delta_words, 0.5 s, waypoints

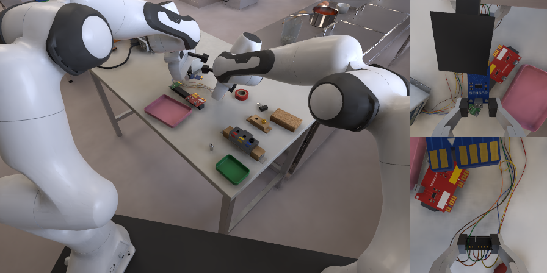R 56 605 796, -37 92 14, 34 0 94, 32. L -70 541 829, 26 97 -2, -24 4 -97, 27. Camera 652, 0 75 66, 100 0 0

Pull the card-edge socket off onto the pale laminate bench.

R down 30 away 1 tipnear 1 cw 1 tipright 2 open 12 L right 0 close 27
